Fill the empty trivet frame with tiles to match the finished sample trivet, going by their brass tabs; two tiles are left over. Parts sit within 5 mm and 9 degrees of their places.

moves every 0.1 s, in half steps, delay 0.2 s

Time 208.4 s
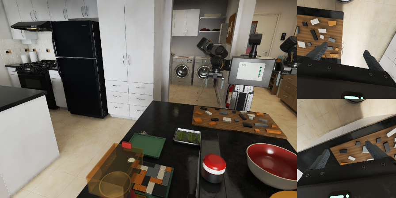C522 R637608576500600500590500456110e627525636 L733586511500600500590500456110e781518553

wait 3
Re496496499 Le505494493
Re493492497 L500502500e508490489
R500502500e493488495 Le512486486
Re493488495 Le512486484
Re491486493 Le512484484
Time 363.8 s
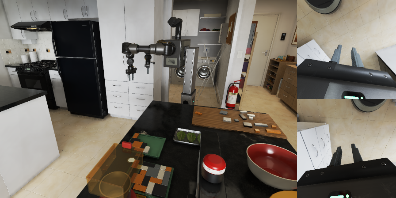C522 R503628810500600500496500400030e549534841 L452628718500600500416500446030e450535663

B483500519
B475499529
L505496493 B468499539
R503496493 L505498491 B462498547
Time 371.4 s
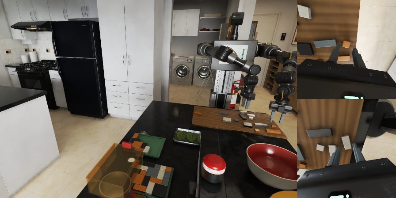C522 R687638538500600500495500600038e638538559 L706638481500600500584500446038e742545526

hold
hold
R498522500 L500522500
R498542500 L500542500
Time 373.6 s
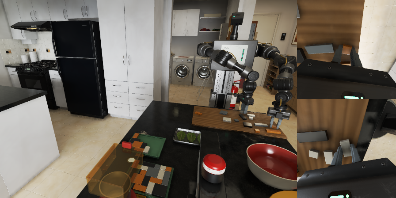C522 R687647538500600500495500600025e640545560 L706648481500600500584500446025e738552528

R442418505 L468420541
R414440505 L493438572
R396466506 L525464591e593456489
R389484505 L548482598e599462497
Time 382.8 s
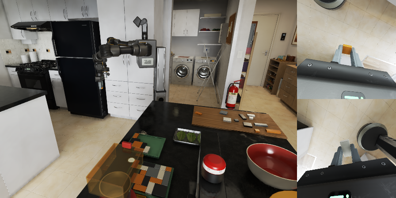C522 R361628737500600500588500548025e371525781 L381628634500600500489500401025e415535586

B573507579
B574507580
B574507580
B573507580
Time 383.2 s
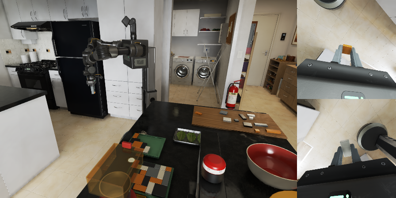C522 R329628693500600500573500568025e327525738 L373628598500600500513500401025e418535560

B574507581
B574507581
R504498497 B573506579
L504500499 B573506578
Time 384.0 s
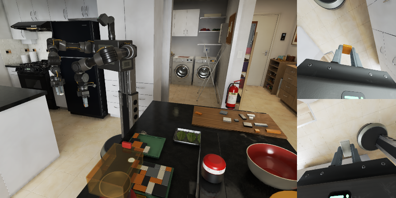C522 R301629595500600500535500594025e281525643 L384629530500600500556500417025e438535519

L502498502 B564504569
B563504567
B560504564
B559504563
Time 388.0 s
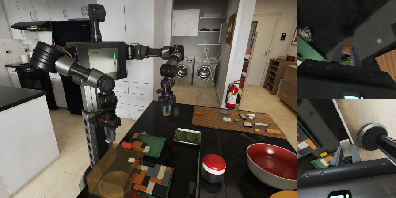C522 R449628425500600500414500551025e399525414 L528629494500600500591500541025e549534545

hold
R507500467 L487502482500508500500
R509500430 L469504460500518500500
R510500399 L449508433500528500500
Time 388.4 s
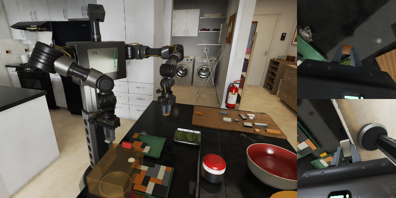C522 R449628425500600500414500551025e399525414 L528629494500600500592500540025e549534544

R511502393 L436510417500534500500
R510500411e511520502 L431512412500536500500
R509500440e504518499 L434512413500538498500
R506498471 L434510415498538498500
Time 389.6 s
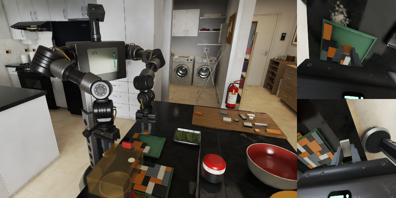C522 R452629400500600500414500551025e400529414 L493637448500600500596500472025e505541502

L500508498500502500500
hold
hold
hold
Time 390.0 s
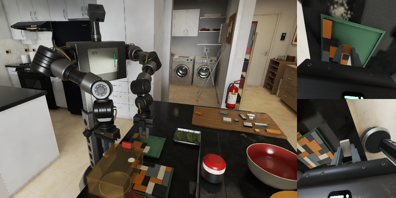C522 R452628400500600500414500551025e400529414 L492640447500600500595500468025e504543501

hold
hold
L501498504
hold
hold
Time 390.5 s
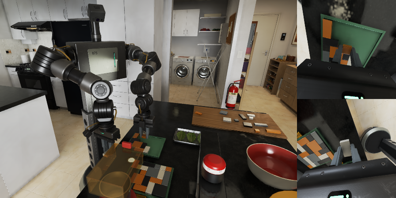C522 R452628400500600500414500551025e400529414 L492640447500600500595500468025e504543501

L500500500
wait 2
L498516500
L498530500
L498536500
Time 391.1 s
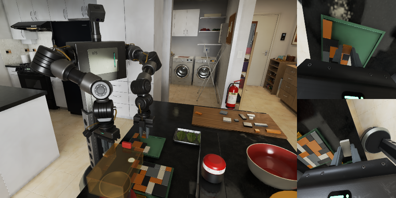C522 R452628400500600500414500551025e400529414 L492640447500600500595500468025e504543501

L500528498
L500522500
L500516500
L500510498
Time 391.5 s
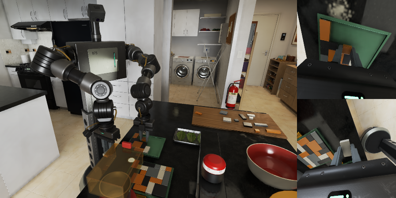C522 R452628400500600500414500551025e400529414 L492646447500600500595500468025e502547501

L497506494
L499502494
hold
L500500500
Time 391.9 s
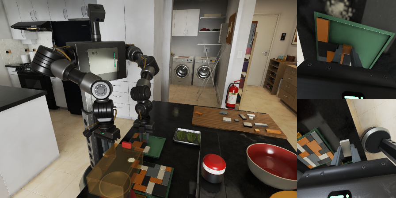C522 R452628400500600500414500551025e400529414 L492648446500600500595500468025e500550500

L500502502500500500510
L500502502500500500505
L500500502
hold
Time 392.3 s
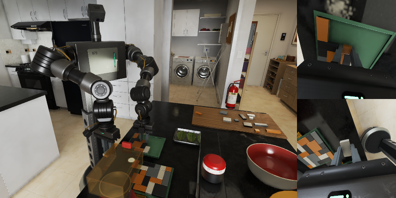C522 R452628400500600500414500551025e400529414 L492649446500600500595500468032e500550500

L500498500500500502500
L500494500504500510500
L500488502507500519500
L500488502508502525500
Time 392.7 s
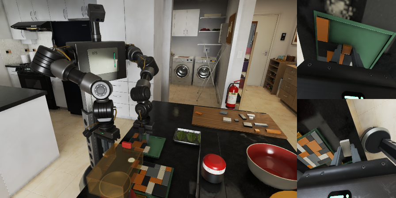C522 R452628400500600500414500551025e400529414 L492648446497600501595503468030e500550500

L500490502508502527500
L496494501507500519500
L492496503
L485498504
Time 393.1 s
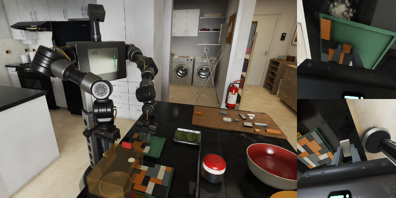C522 R452628400500600500414500551025e400529414 L492646446482598506593519468030e498551500

L481498507
L481500505
L486500504
L492500503
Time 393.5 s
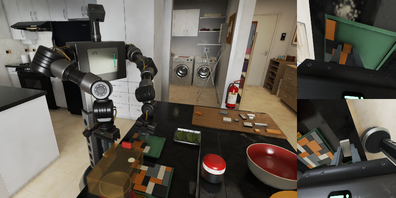C522 R452628400500600500414500551025e400529414 L488646447481598507593520469030e498551500

hold
L502500500
L506496499
L506488499
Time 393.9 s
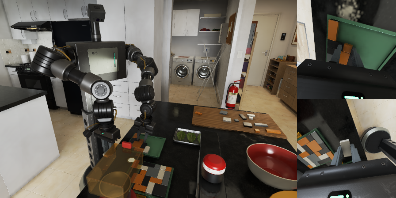C522 R452628400500600500414500551025e400529414 L487646447481598507593520469030e499551500

R501500504500498500500 L507474503
R511502517500486500500 L520456521497500496500
R522504535500470500500 L537442541496500490500e591440538
R538504559498452500500 L556448562496500488500e603440553
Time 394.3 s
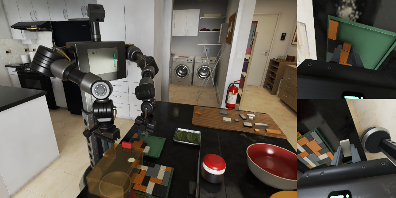C522 R452628400500600500414500550025e400529414 L489643448481598507593520469030e500550500

R546504574498440500500 L567466577496500488500
R551506581500434500500 L570482584496500488500
R549506579502434500500 L569488580496500488500
R549508579502434500500 L569490580496500490500
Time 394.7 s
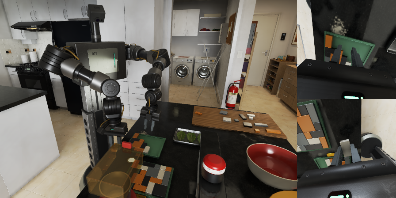C522 R460630412500600499402500517025e406528416 L500634460489599503594511468030e519539510

R549508577500434500500e561490539 L569488580496500490500e568476572
R549508577500434500500e561500541 L568488582498500490500
R549506579500432500500e552510536 L568488584499500492500
R547508580500434500500e553514540 L568490582499500496500
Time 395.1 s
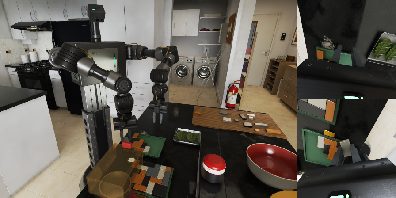C522 R471632430500600500406500465025e421527425 L516631479498600500595502468030e539534528

R549508577500434500500e558502550 L565490579500500498500
R549512577500434500500 L558490570
R549514577500434498500 L548492563
R541518568500442498500e544522546 L536494547
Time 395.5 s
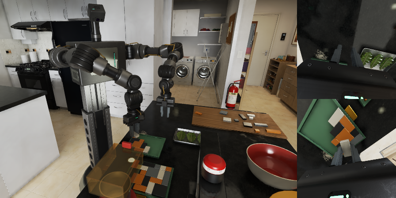C522 R480633444499600500428500431025e429528432 L528630493500600499595500468030e547531541

R533522554500452500500e534530535 L525496530
R519524533502464500500e522526527 L512498512
R508524515502474500500e512520512 L502498502
R503516504e502518502
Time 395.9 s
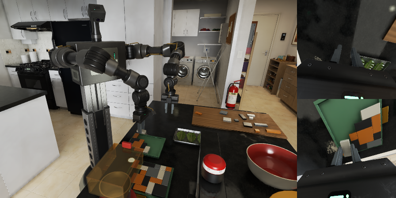C522 R488637457500600500460499409025e439532441 L535628502500600499595500468030e552530552

R500506502500496500500
hold
L500500502
R500498500
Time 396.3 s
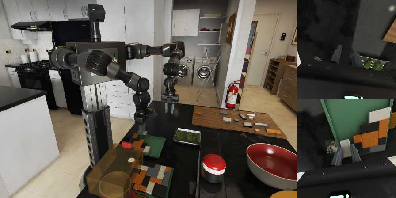C522 R489640458500600500467500405025e440535443 L535628501500600500595500468030e552530552

hold
hold
L500500498
R498498498
hold
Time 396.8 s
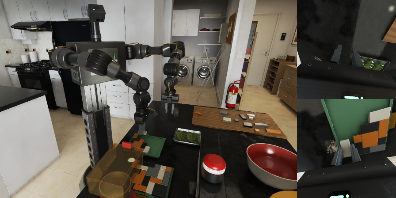C522 R489640458500600500467500405025e440535443 L535628502500600500595500468030e552530552

hold
R500500500
hold
R500508502500498500500
R500524502
R500534502
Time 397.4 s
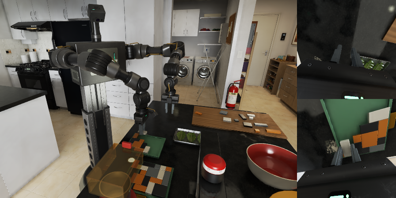C522 R489640457500600500467500405025e440535443 L535629501500600500595500468030e552530552

R500532500
R500524500
R498518500
R496512503e497520496
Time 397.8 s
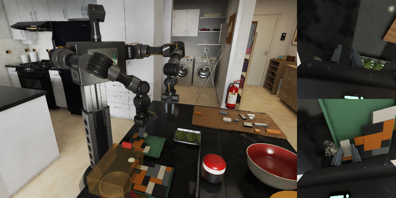C522 R489645458499600500468500405025e441539444 L535629501500600500595500468030e552530552

R492508503e493520491
hold
R496502501
hold
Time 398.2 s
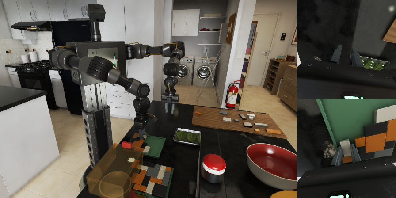C522 R488648458500600500468500405025e440543443 L535628501500600500595500468030e552530552

R500502500
R500502500500500500510 L498498500
R500500500500500500505
hold
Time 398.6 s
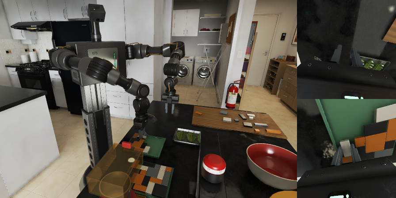C522 R488648458500600500468500405025e440543443 L535629501500600500595500468030e552530552

hold
R500496502494500501500
R500490502485500504500
R500488500477500508500
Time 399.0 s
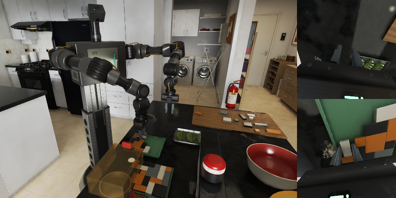C522 R488649458500600500468500405030e440543443 L535628501500600500595500468030e552530552

R502488500471500509500e532504548
R500490498477500508500e524510537
R497496496486500504500e511508519
R494500489
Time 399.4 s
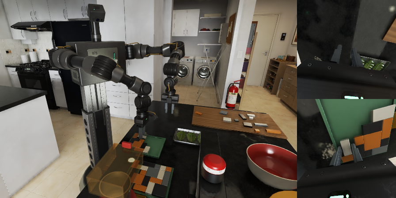C522 R488647458496599486468485406030e445542450 L535628501500600500595500468030e552530552

R491500483
R491498479
R493500483
R496500490
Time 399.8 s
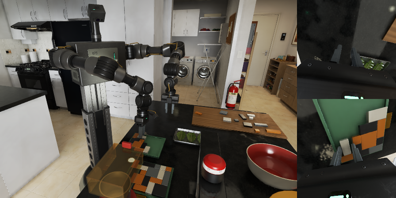C522 R487646456494598480469479407030e445543450 L535628501500600500595500468030e552530552

hold
R500500500
R503500504
R503494506
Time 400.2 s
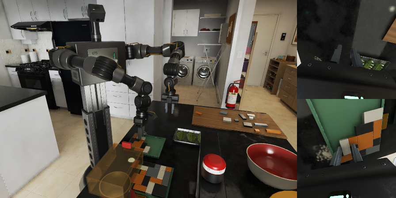C522 R487646454494598480469479407030e445543449 L535628501500600500595500468030e552530552

R501482506
R489464496504500499500 L485500484
R470444478510500496500 L461500458
R449440459515500496500 L451500449
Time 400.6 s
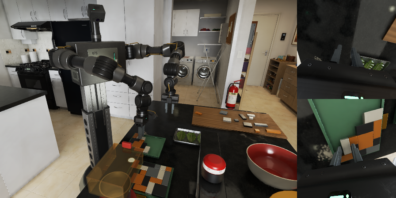C522 R487644455494598480469479407030e444540448 L535628501500600500595500468030e552530551

R428456442517500495500 L468498467
R419472436517500495500 L488498488
R417480438517500495500
R422482441515500496500
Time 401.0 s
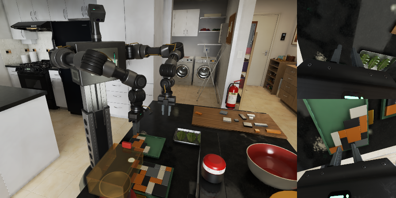C522 R478634448496599489468488406030e434533435 L528628494500600500595500468030e548531544

R419484438512500498500e399478437
R421486437
R428486442502500500500
R444490456
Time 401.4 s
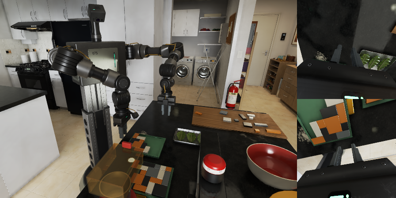C522 R462631436500600499468499405030e412529419 L528628494500600500595500468030e548531544

R461492468
R479496483
hold
hold
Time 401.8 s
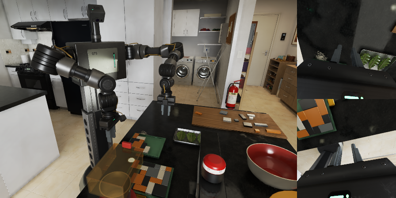C522 R450629426500600500468500405030e399526414 L528628494500600500595500468030e548531544

R500500500
hold
B500500499
B498500494
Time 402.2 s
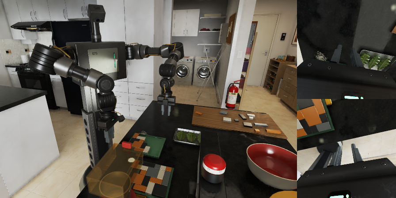C522 R449628425500600500468500405030e398526413 L528628494500600500595500468030e548531544

B495500483
B492500470
R494498501 L494498499 B489500459
R492498499 B485501448
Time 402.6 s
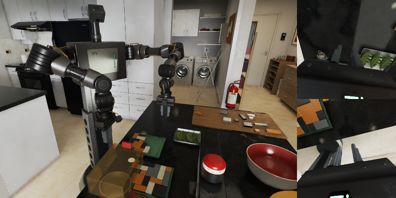C522 R442628425500600500464499407030e391526415 L524629490500600500593500464030e546531539

L496498499 B482501438
B480501431
L498498500 B479501427
R498500502 B477502422
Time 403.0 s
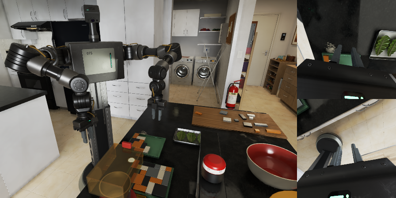C522 R418628425500600500451500413030e370526421 L509629477500600500587500451030e540531525

B477502420
B477502420
B478502423
B478502426
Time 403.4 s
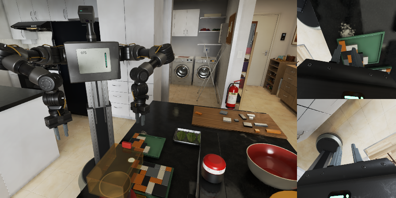C522 R377628435500600500430500428030e327526446 L479628462500600500571500430030e519531498

B479501431
B482501439
B485501449
R504500497 B488501458
